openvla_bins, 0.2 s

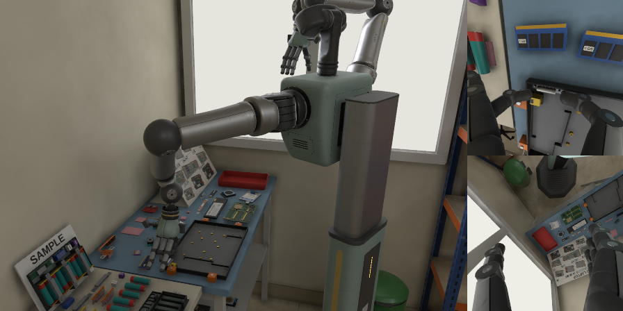R 260 -347 1532, 0 94 33, -70 24 -67, 126, tips 0 -75 145, 23 74 147, 0 74 147, -23 74 147. L -223 354 1300, -7 99 11, 25 -9 96, 39, tips 0 30 129, 23 -99 132, 0 -26 130, -23 -99 132. Base. Camera 790, 0 -94 -34

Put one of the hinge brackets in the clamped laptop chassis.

128 128 128 128 128 128 255 128 128 128 128 128 128 128 128 128 128 128 128 128 123 126 128 128 128 79 128 128 128 128 129 129 128 128 128 128 129 129 128 128 128
